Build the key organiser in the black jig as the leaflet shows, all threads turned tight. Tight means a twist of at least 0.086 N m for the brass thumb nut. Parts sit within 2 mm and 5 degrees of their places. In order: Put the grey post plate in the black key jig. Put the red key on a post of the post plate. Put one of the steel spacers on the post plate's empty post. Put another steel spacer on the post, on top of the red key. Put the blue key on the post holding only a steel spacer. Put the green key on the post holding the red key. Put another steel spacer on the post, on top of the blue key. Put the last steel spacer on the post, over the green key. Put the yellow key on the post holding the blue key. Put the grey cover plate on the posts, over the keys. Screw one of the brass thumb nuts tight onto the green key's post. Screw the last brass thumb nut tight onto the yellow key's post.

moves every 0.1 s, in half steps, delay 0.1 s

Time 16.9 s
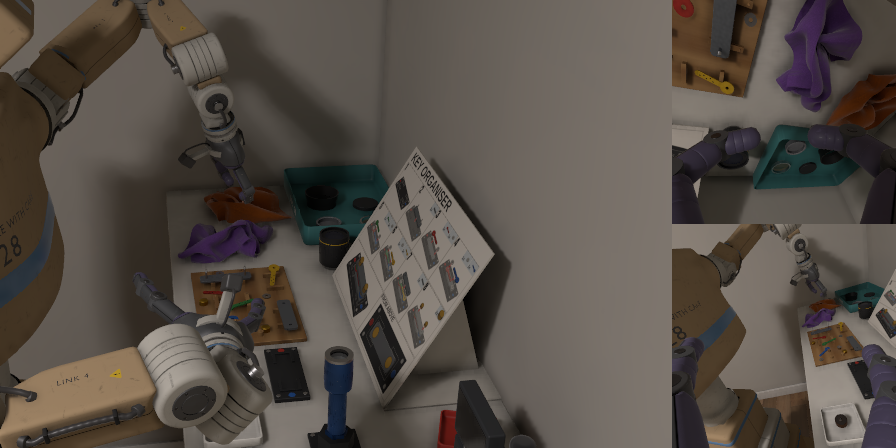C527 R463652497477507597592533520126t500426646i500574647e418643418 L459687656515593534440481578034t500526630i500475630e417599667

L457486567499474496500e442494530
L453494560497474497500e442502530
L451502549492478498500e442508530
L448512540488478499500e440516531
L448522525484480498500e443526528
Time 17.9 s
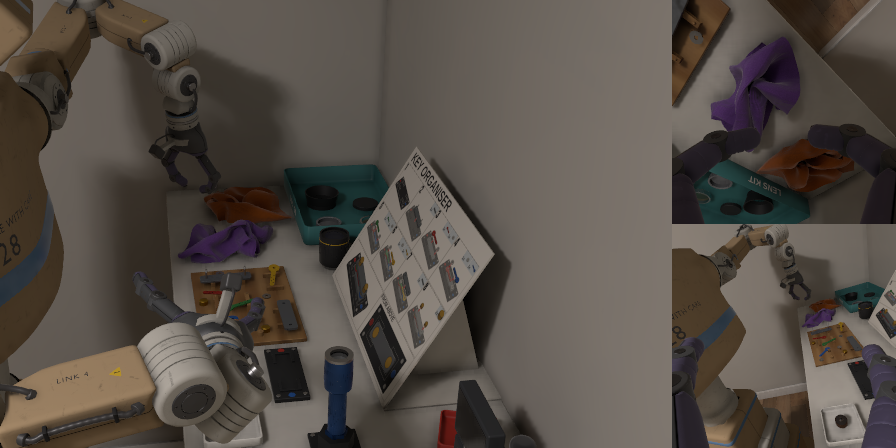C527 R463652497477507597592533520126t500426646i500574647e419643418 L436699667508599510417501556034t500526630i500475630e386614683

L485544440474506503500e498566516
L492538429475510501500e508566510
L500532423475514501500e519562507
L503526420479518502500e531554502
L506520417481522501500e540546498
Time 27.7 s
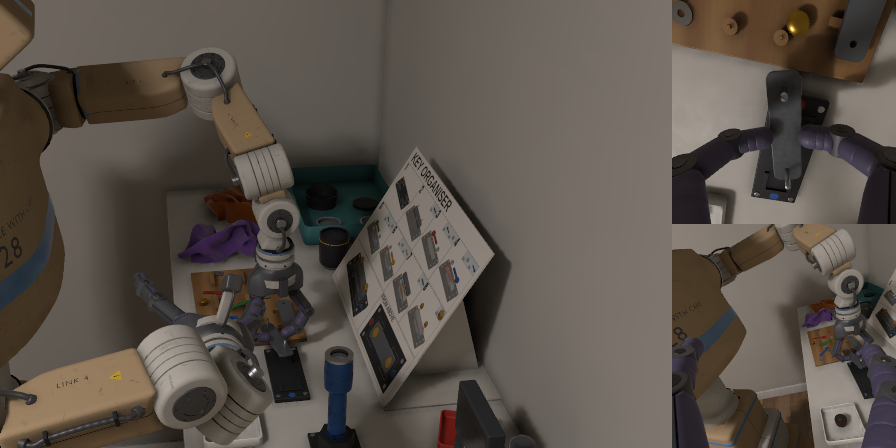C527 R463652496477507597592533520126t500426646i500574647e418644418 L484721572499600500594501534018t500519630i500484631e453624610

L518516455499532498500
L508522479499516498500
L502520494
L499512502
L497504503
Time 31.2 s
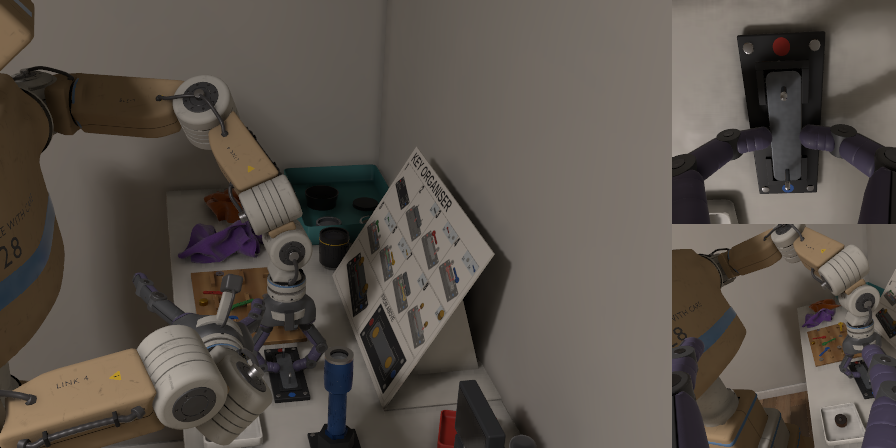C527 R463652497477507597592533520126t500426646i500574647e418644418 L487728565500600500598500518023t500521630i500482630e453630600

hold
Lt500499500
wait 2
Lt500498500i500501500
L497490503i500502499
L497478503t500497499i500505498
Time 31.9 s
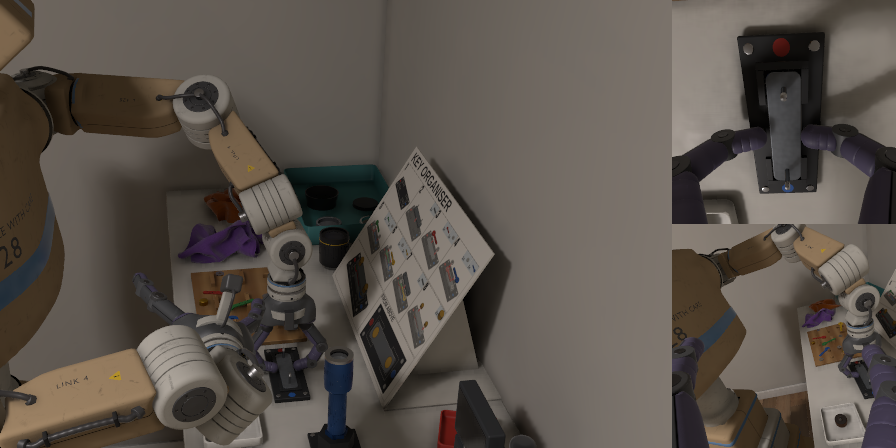C527 R463652497477507597592533520126t500426646i500574647e418644418 L487727565500600500598500518023t500520630i500480630e453630600

L494462507499500498500t500500499i500501500
L488452513499502496500t500498499i500503499
L476456533500502494500t500501501i500500501
L465466553500504492500t500498500i500503499
L453482574499506489500t500500501i500500501
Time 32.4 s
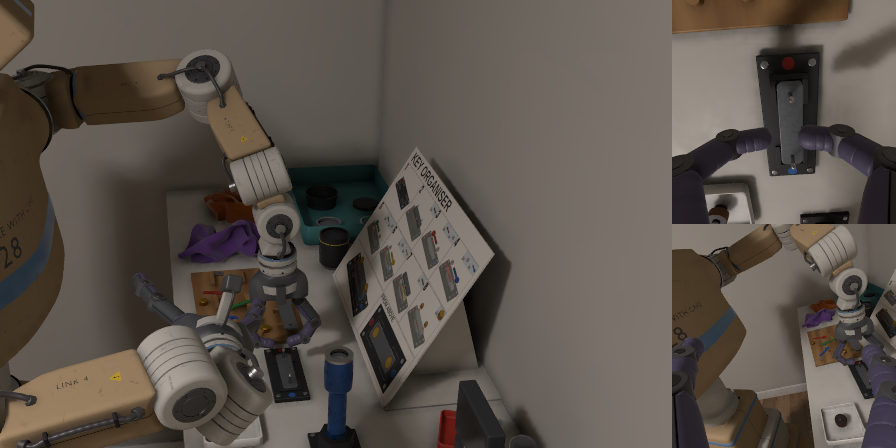C527 R463652497477507597592533520126t500426646i500574647e418644418 L483717571505600500599495516019t500519630i500483630e453621612

L440492589499508487500t500497499i500504499
L434496598501510488500t500499500i500501500
L431498601501510488500t500497499i500504499e471486600
L431498601500510492500t500500501i500499501e462494602
L430498603501510496500e453518610
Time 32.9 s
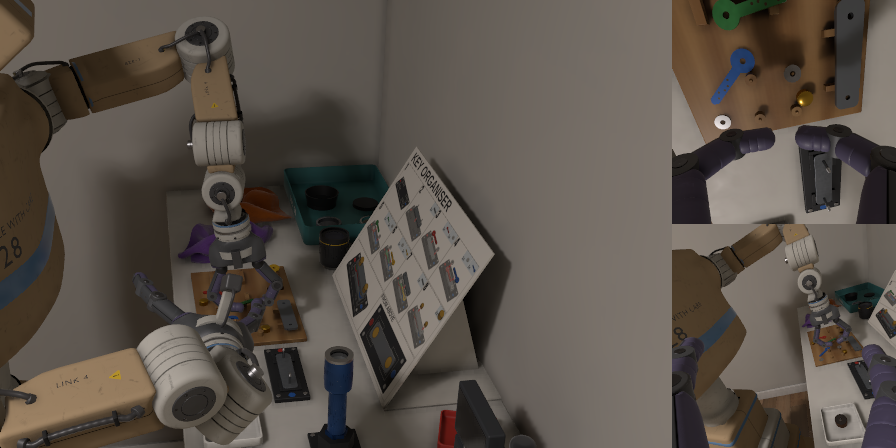C527 R463652497477507597592533520126t500426646i500574647e418644418 L466716598517598499598483508013t500516629i500486629e446616642

L433500602502510499500e443528609
L435500600504508501500e432532604
L442502590504508501500
L451504574502506501500
L466506549501504502500
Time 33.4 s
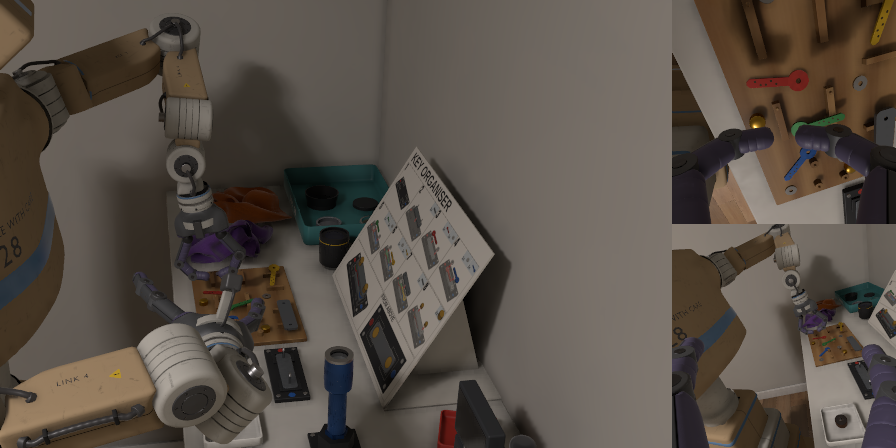C527 R463652497477507597592533520126t500426646i500574647e419644418 L450717622518598499598482500015t500517630i500485630e427624669

L479508530
L490504514
hold
hold
hold
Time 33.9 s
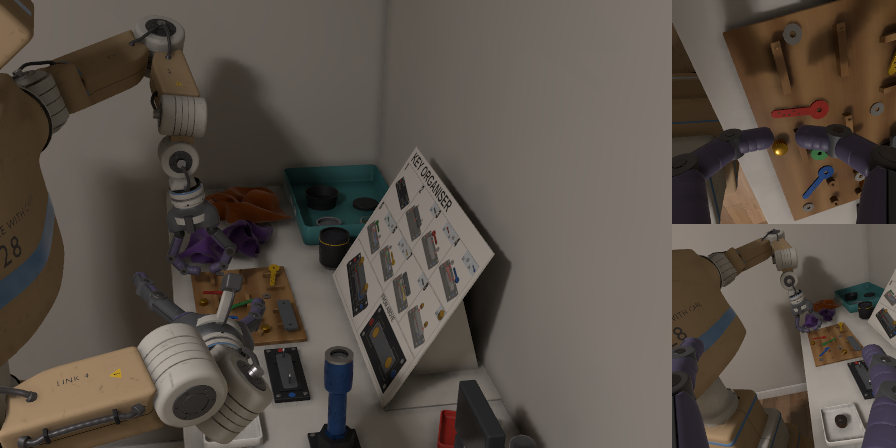C527 R463652497477507597592533520126t500426646i500574647e419644418 L448719627517599499599483499015t500517630i500485630e422626673

hold
hold
L499498496
hold
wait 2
L498506499
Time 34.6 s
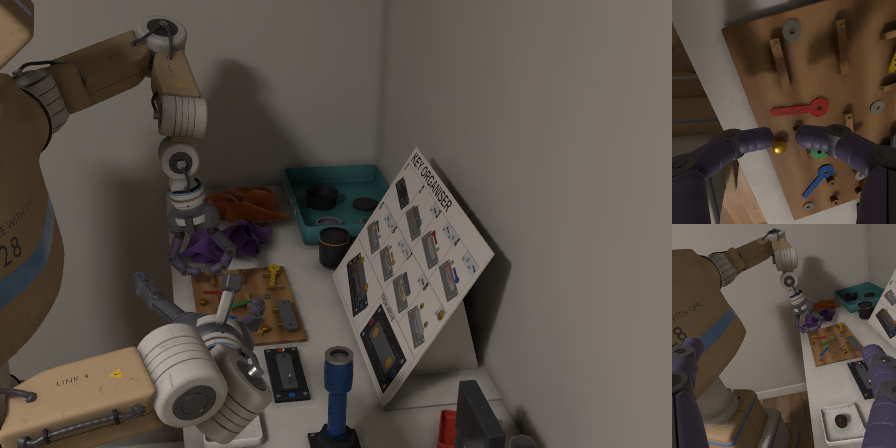C527 R463652497477507597592533520126t500426646i500574647e419644418 L448719626517599499599483499015t500517630i500485630e423626672

L500516500501502498500
L499526502
L499532502e509526498
L498526499e506526500
L498516499
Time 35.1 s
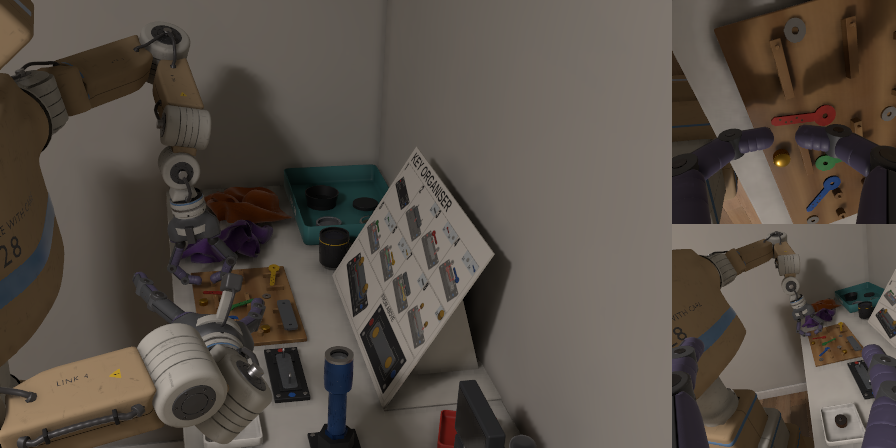C527 R463652497477507597592533520126t500426646i500574647e419644418 L448725626518598500598482498015t500517630i500485630e424631672

L498510499
L498506499
L502500501
L508498500
L513498499
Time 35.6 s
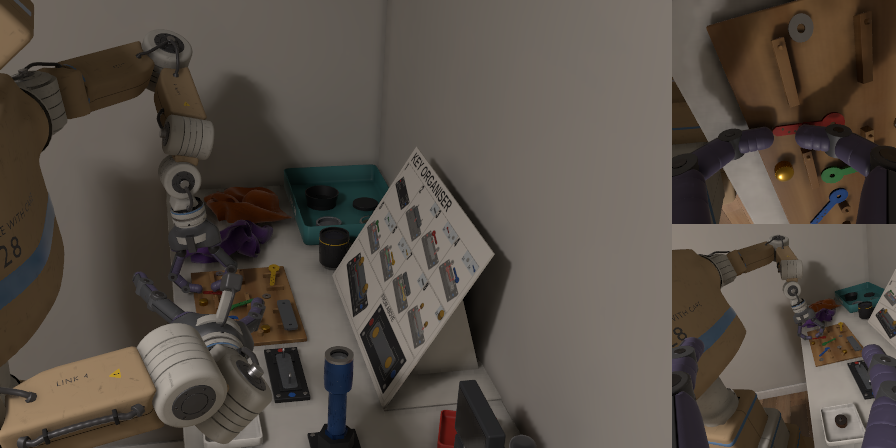C527 R463652497477507597592533520126t500426646i500574647e419644418 L449728626518598499598482498015t500517630i500485630e425632672

L515498498
L515496500i500499501
L511496499
L506498500
hold
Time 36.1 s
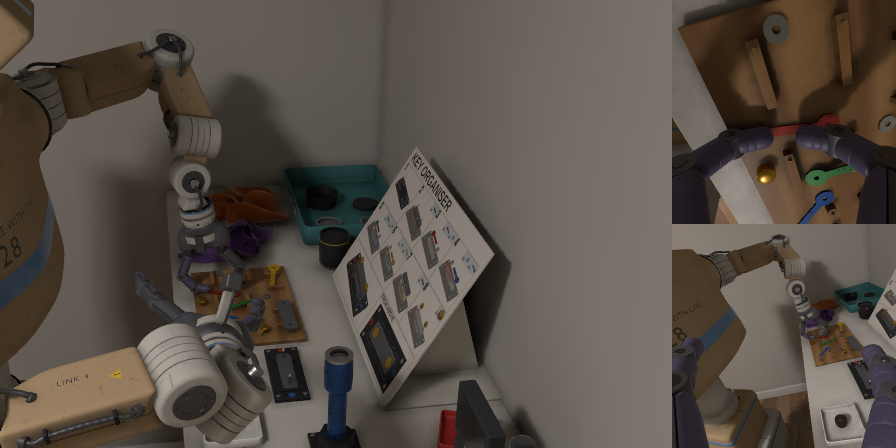C527 R463652497477507597592533520126t500426646i500574647e419644418 L453728626518598499598482498016t500517630i500484631e426632671

hold
L498490501502500501500
L498478499504502499500
L499466498513516497500
L499460496523532498500
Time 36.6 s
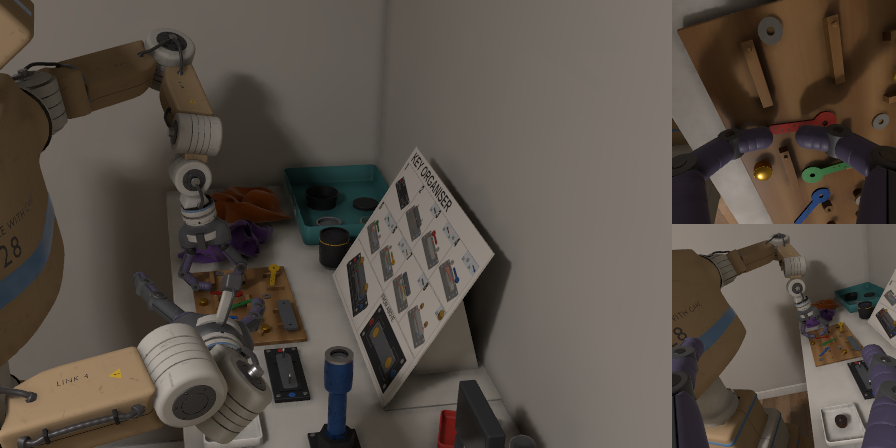C527 R463652497477507597592533520126t500426646i500574647e419644418 L453725626518598501598482496016t500517630i500484631e428629669

L500468494535552499500
L503482490543570501500e579460401
L503492490548580507500e578456382
L504494493548586513500e563468384
L502496492540588519500e537486417
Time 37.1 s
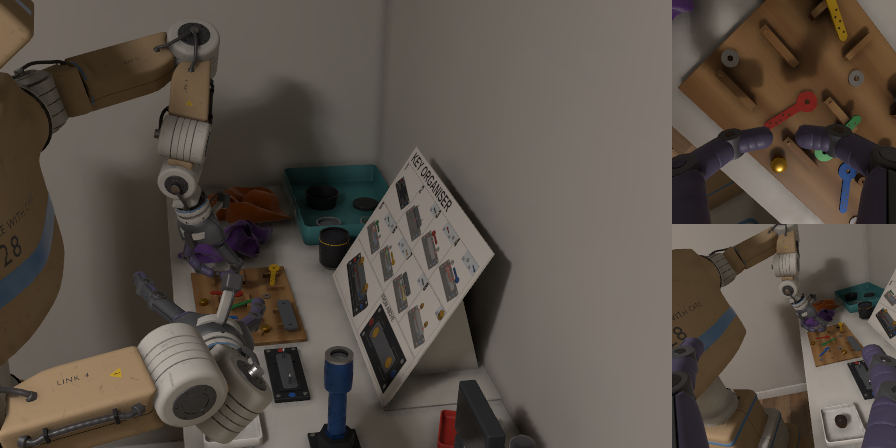C527 R463652497477507597592533520126t500426646i500574647e419644418 L454719625524594524577497436016t500517630i500484631e446620644

L502498494531586523500e517498461
L503500497524578525500
L503498497519568522500
L501498496514550516500
L499498498508530510500
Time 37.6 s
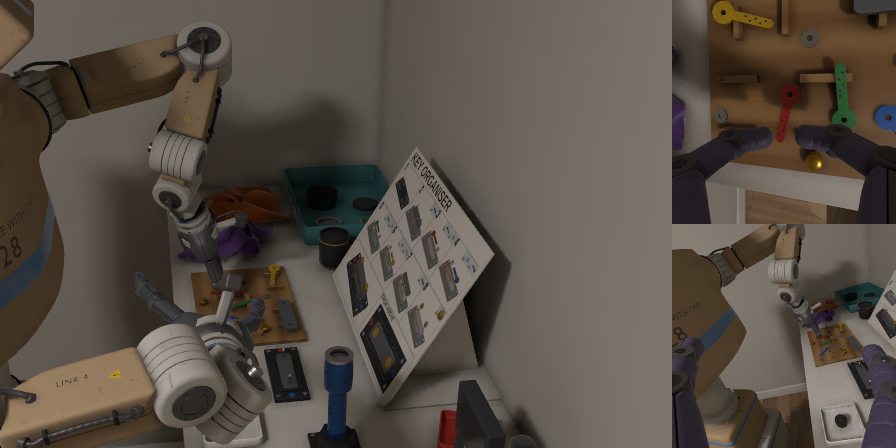C527 R463652497477507597592533520126t500426646i500574647e419644418 L455719623526592530513527405016t500517630i500484631e448620638

L498498499503514505500
hold
L498498501500500500500
hold
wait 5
L498504506492500508500
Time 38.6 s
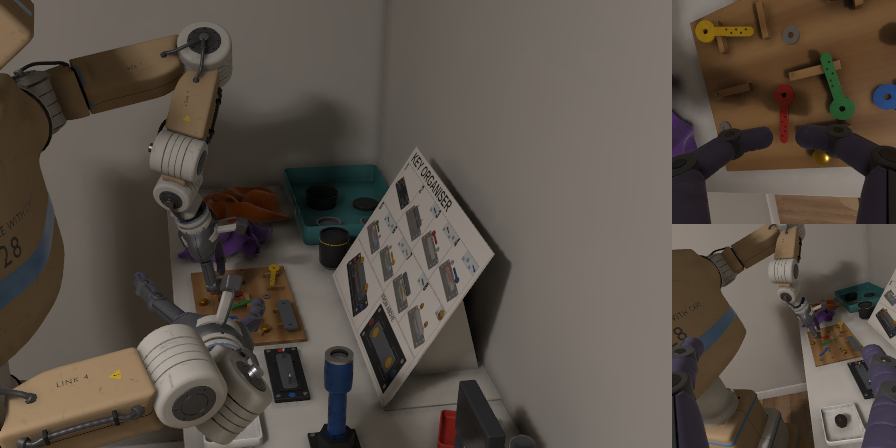C527 R463652497477507597592533520126t500426646i500574647e419644418 L455719623525592530503530405016t500517630i500484631e448620639

L503510511481500518500
L508518515470500525500
L508522515465500528500e440534598
L509524513468500525500e451544574
L508524510474500518500e468538543
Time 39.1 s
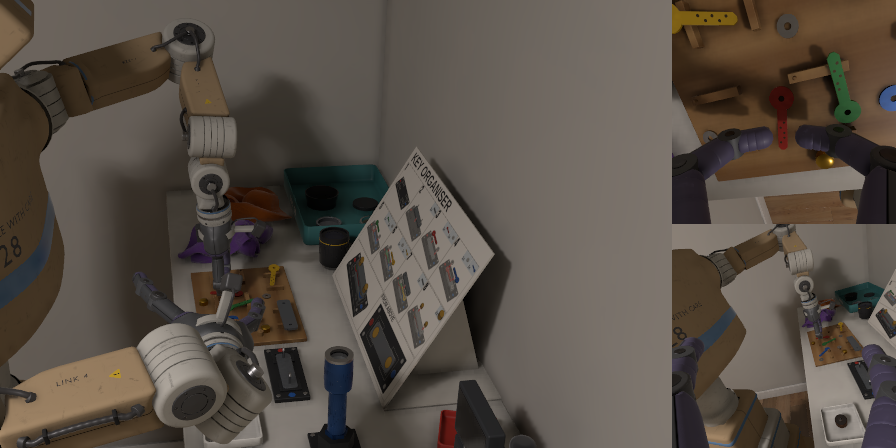C527 R463652497477507597592533520126t500426646i500574647e418643418 L457725625504600506500506400016t500517630i500484631e435626661

L503518505485502510500e485526519
L498510501
L496504499
L498502499
hold
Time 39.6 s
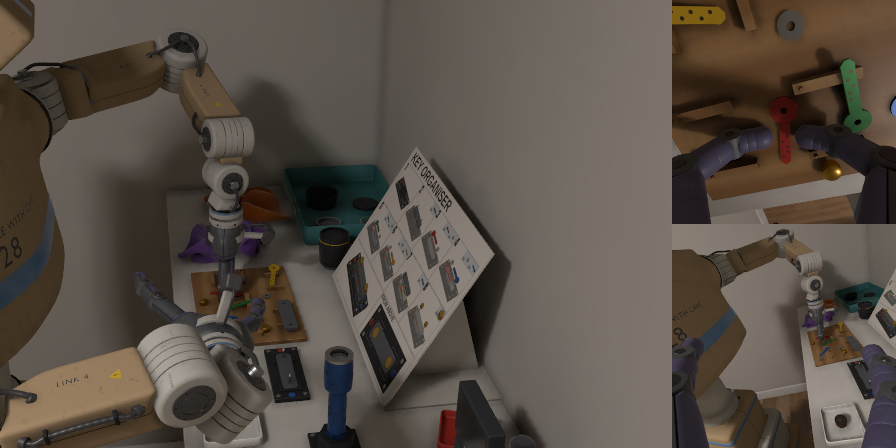C527 R463652497477507597592533520126t500426646i500574647e419644418 L458728626500600499499499400016t500517630i500484631e433630664

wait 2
Lt500495500i500505500
hold
Lt500495500i500505500
Lt500496500i500505500
Lt500497500i500505500
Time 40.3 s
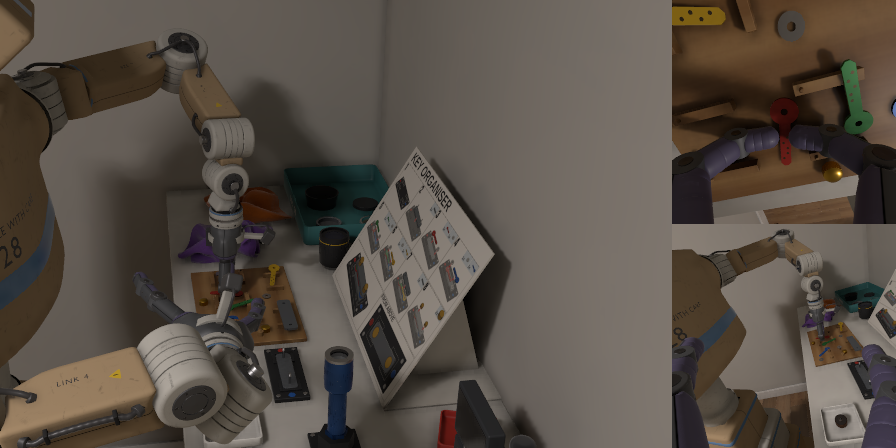C527 R463652497477507597592533520126t500426646i500574647e419644418 L458729626500600499499499400005t500511630i500490631e433630664

Lt500497500i500505500
Lt500500499i500502499
Lt500499498i500503497
hold
Lt500497498i500504498
Lt500497499
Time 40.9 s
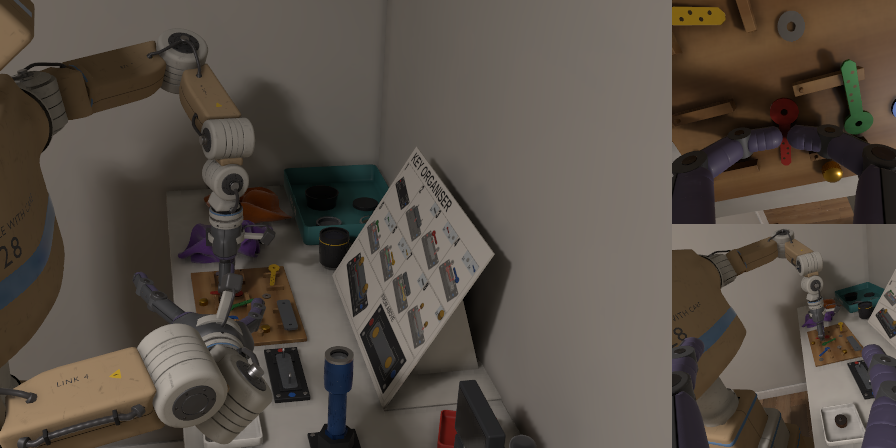C527 R463652497477507597592533520126t500426646i500574647e419644418 L458729626500600499499499400003t500511630i500491630e433630664

hold
hold
L498488499
L498478499
L499462498500498500500
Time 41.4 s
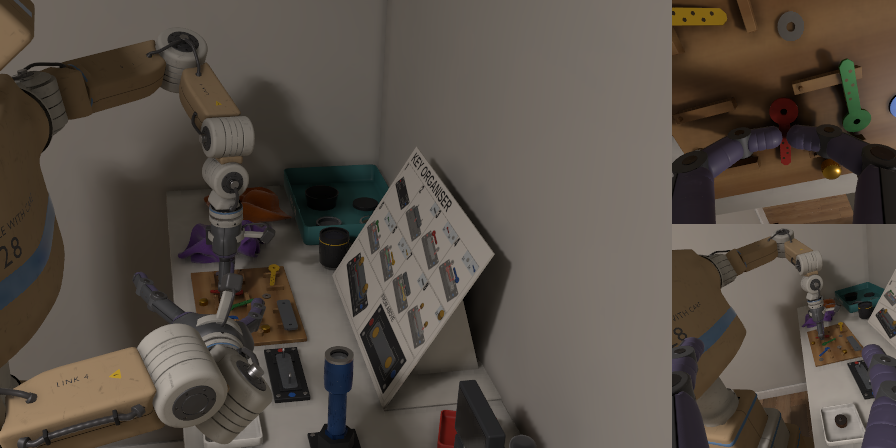C527 R463652497477507597592533520126t500426646i500574647e419644418 L458726626500600499499499400003t500510630i500491631e433629664

L500452494500492500500
L511458476500478500500
L521472454500460500500
L534486428502436501500
L546494409502418501500
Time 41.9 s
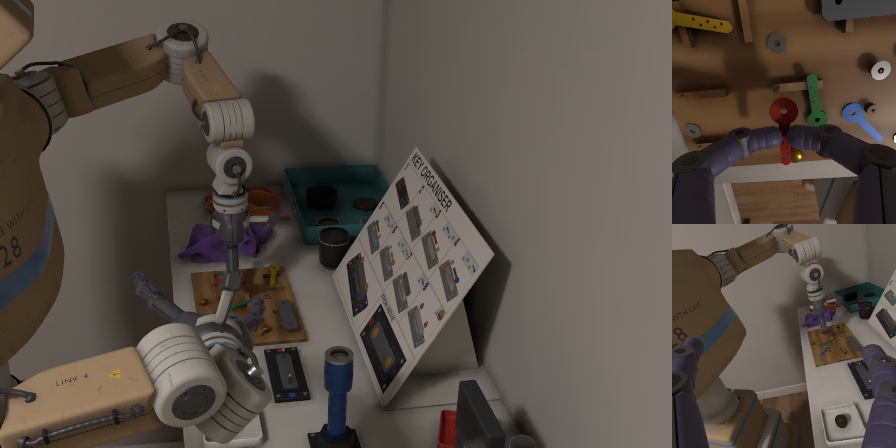C527 R463652497477507597592533520126t500426646i500574647e419644418 L463718616500600500529500404003t500510630i500491631e438624657

L548496399500410500500
L549496397499408498500
L549498395499406498500e544496392
L549498395501406498500e537500386
L548496401501408498500e526506389
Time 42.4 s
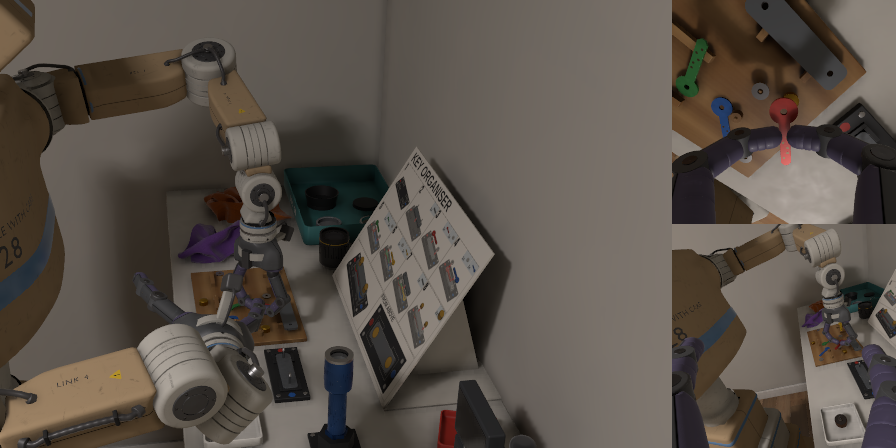C527 R463652497477507597592533520126t500426646i500574647e418644418 L477718588500600500592500461003t500510630i500491631e452626629

L544500408499414498500e514510390
L537504425499428498500e507514407
L524510449499450498500
L514512473501472498500
L505508491501490498500
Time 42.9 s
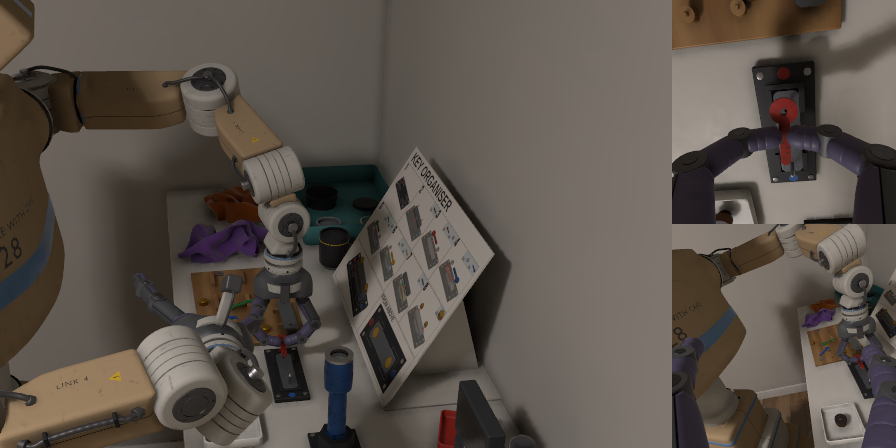C527 R463652497477507597592533520126t500426646i500574647e418644418 L486720569500600500599500517003t500510630i500491631e454629608

L498504501
L497500503
hold
hold
L498502501
L499506504498498499500
